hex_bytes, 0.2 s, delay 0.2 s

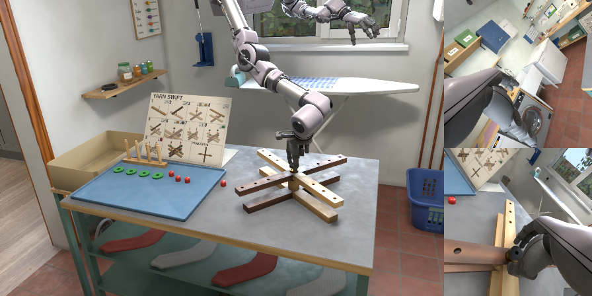R 208 570 1101, 1 100 0, -1 0 100, 41, tips 15 19 124, 23 74 125, 5 75 125, -11 40 66, -27 37 59. L 617 255 1662, 36 91 -23, -38 36 85, 96, tips 15 12 123, 26 -105 124, 5 -106 125, -16 -106 122, -40 -102 103. Base. Camera 691, -3 41 91, 100 7 0

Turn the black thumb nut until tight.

800800800800800800B0A80080F8007F77DD8008007DD800800800800800800800800800800800800800000800800800800800800800800800800800800800800800800800800
